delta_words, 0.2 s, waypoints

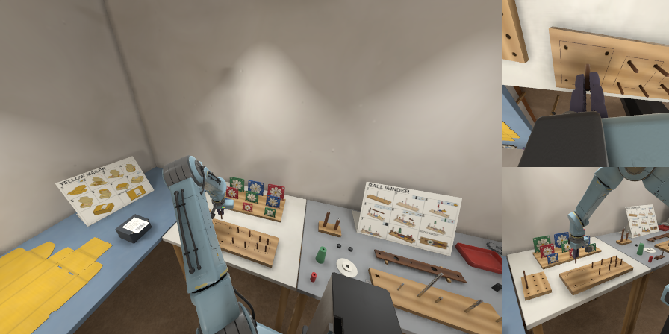R -169 682 681, 0 100 9, 100 0 0, 6. Base. Camera 817, 0 50 87, 100 0 0

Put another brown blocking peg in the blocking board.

R right 40 down 20 near 10 tipaway 0 close 6 B500500500
